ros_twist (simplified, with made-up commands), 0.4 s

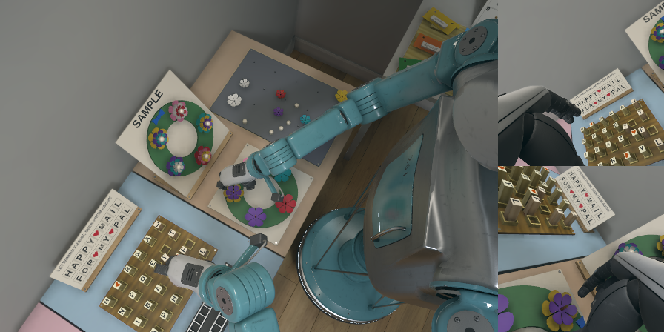R 478 -8 52, 0 0 -100, 97 23 0, 34, tips 15 13 124, 15 80 125, 6 43 73. L 473 250 303, 0 0 -100, -100 0 0, 96, tips 15 12 123, 21 -106 124, 4 -106 125. Base. Camera 344 286 1092, 11 -33 -94, -97 -25 -2

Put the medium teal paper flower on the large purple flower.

right_twist: {linear: {x: -0.136, y: -0.160, z: 0.024}, angular: {x: 0.01, y: -0.01, z: -0.43}}
right_gripper: {position: 0.035}
right_thumb: {thumb_x: 0.000, thumb_y: 0.000, thumb_z: 0.000}
right_index: {index_x: 0.000, index_y: 0.000, index_z: 0.000}
right_middle: {middle_x: 0.000, middle_y: 0.000, middle_z: 0.000}
left_twist: {linear: {x: 0.000, y: 0.000, z: 0.000}, angular: {x: 0.00, y: 0.00, z: 0.00}}
left_gripper: {position: 0.096}
left_thumb: {thumb_x: 0.000, thumb_y: 0.000, thumb_z: 0.000}
left_index: {index_x: 0.000, index_y: 0.000, index_z: 0.000}
left_middle: {middle_x: 0.000, middle_y: 0.000, middle_z: 0.000}
cmd_vel: {linear: {x: 0.000, y: 0.000}, angular: {z: 0.000}}
